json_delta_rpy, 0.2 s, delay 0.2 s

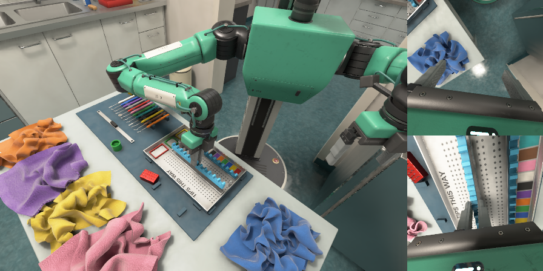R 506 -249 64, 17 -5 -98, -84 52 -17, 11. L 540 128 251, 0 0 -100, -25 97 1, 110. Base. Camera 883 -165 598, -67 -12 -73, -22 97 5

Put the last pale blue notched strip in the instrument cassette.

{"right": {"position": {"x": -0.6, "y": -0.1, "z": -2.8}, "grip": 0.00}}
